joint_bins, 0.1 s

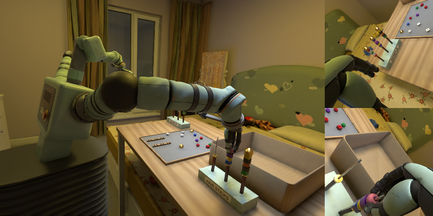R joints 95 130 -93 92 142 -57 -14, 407 -621 945, 0 0 -100, 100 3 0, 14, tips 13 24 105, 18 52 105, 4 50 106. L joints -15 135 46 95 154 -63 6, 530 240 1078, 0 0 -100, -77 64 0, 81, tips 13 10 103, 18 -89 104, 3 -90 105. Torso joints 138. Base. Camera -140 -858 1209, 66 71 -23, 74 -67 5

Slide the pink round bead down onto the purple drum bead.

128 128 128 128 128 128 128 50 128 127 128 128 128 128 128 128 128 128 128 128 128 128 128 128 255 128 128 128 128 128 128 128 128 128 128 128 128 128
